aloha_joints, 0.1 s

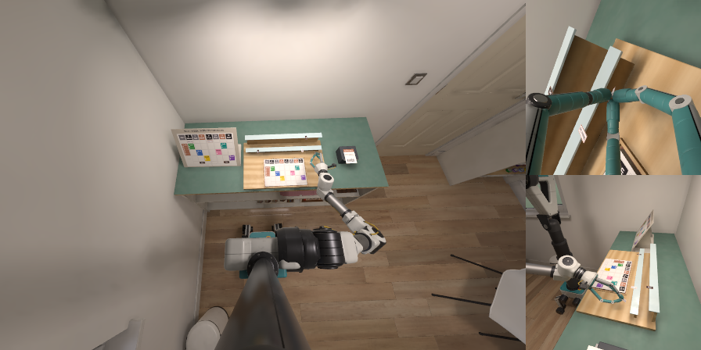R joints 0 52 -35 95 -29 -28 -90, 626 -403 87, 88 -6 -48, -47 8 -88, 1, tips 0 -9 200, 5 3 198, -5 3 199. Torso joints 494. Base. Camera 31 -14 1194, 38 0 -93, -2 -100 -1
[0.001, 0.916, -0.609, 1.651, -0.504, -0.491, -1.563, 0.01, 0.000, -0.009, 0.200, 0.005, 0.003, 0.198, -0.005, 0.003, 0.199, 0.494, 0.000, 0.000, 0.000]

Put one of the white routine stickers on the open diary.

[0.096, 0.866, -0.719, 1.768, -0.311, -0.820, -1.608, 0.00, 0.000, -0.010, 0.199, 0.002, 0.002, 0.198, -0.003, 0.002, 0.198, 0.494, 0.000, 0.000, 0.000]
